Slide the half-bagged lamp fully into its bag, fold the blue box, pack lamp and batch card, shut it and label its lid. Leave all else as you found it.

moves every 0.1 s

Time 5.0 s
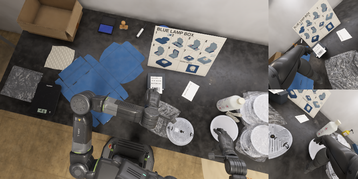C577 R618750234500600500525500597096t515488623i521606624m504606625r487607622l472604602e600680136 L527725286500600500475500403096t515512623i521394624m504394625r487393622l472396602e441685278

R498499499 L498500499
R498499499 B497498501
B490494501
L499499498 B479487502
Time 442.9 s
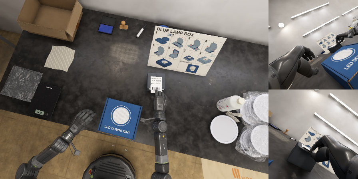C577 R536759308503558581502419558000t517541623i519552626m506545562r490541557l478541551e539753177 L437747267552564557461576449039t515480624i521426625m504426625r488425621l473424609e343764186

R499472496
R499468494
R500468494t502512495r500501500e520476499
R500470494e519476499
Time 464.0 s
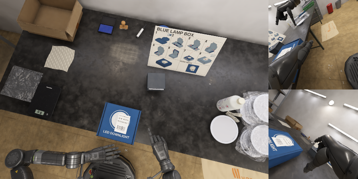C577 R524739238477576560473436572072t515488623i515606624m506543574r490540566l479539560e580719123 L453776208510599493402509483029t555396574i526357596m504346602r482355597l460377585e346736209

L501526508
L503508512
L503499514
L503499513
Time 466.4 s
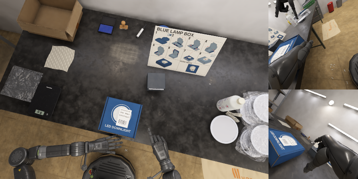C577 R524739238477577560473436572072t515488623i515606624m506543574r490540566l479539560e580718123 L455779220510599493402509483029t555396574i526357596m504346602r482355597l459377584e349738210

L491461491l501500501
L485451498e487473501
L479453504500499499500l501501501
L470461512500498498500
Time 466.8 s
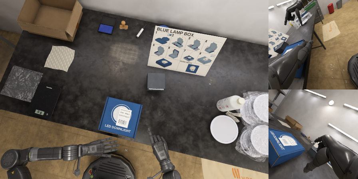C577 R524739238477576560473436572072t515488623i515606624m506543574r490540566l479539560e580718123 L450763219511599493402509482029t555396574i526357596m504346602r482355597l460377585e344729210

L463470518500498498500
L458477522500498497500
L458479524500498497500
L458480524501498497500
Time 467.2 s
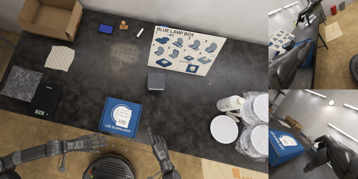C577 R524739238477576560473436572072t515488623i515606624m506543574r490540566l479539560e580718123 L435753227515599494403513480029t555396574i526357596m504346602r482355597l460377585e332723201

L457480525501498498500
L457481524501497498500
L460482522500497498500
L474487515500498498500
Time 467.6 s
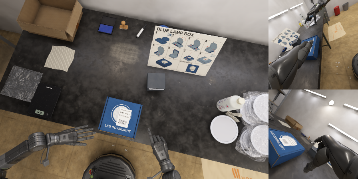C577 R524739238477576560473436572072t515488623i515606624m506543574r490540566l479539560e580718123 L418745236518598496404517476029t555396574i526357596m504346602r482355597l460377585e324720192

L489494506
hold
hold
hold
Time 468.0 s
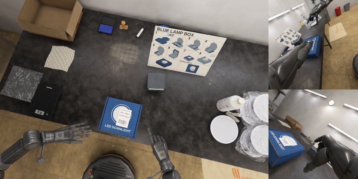C577 R524739238477577560473436572072t515488623i515606624m506543574r490540566l479539560e580718123 L415744238519598496405518476029t555396574i526357596m504346602r482355597l460377585e323719191

hold
hold
L501499499
hold
hold
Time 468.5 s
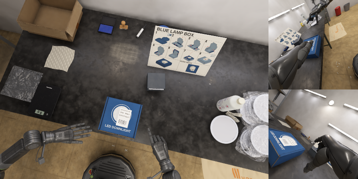C577 R524739238477577560473436572072t515488623i515606624m506543574r490540566l479539560e580718123 L416744238519598496405517476029t555396574i526357596m504346602r482355597l460377585e323720191

hold
hold
hold
hold
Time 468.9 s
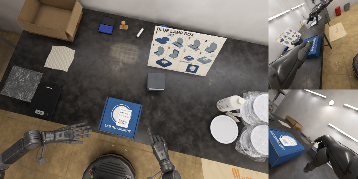C577 R524739238477577560473436572072t515488623i515606624m506543574r490540566l479539560e580718123 L416744238519598496405517476029t555396574i526357596m504346602r482355597l460377585e323720191

hold
hold
hold
hold
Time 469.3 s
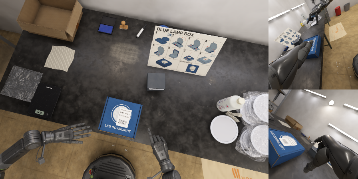C577 R524739238477577560473436572072t515488623i515606624m506543574r490540566l479539560e580718123 L416744238519598496405518476029t555396574i526357596m504346602r482355597l460377585e323720191

done
